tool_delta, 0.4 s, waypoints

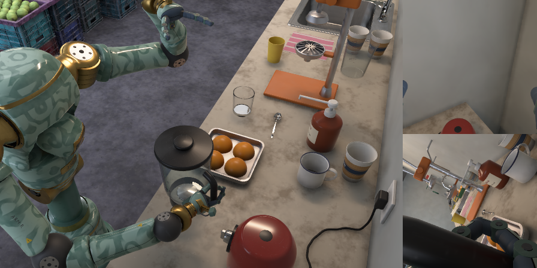R 56 724 574, 74 0 67, 33 87 -37, 0, tips 0 5 92, 0 7 96. L -22 347 669, 54 7 -84, -84 3 -53, 83, tips 0 50 96, 0 -49 97. Camera 908, 1 69 73, 100 -1 0

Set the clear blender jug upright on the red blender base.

R641452475479529505500t500519483i500462444 L500500500500500500500
